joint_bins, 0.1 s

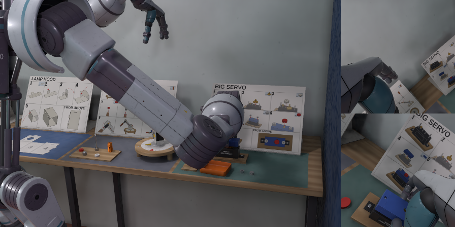R joints 27 47 -22 92 46 -55 5, 683 -402 67, 0 0 -100, 98 22 0, 25, tips 24 26 134, 25 87 135, 9 55 84. L joints 85 15 -58 109 43 -113 69, 636 -95 513, 0 0 -100, -100 0 0, 119, tips 21 14 152, 30 -130 154, 6 -130 154. Torso joints 553. Base. Camera -726 -1016 704, 80 51 -31, 52 -85 -5

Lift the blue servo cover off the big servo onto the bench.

129 128 128 129 128 127 129 21 128 128 128 128 128 128 128 128 127 128 128 128 128 128 128 128 255 128 128 128 128 128 128 128 128 128 128 128 128 128
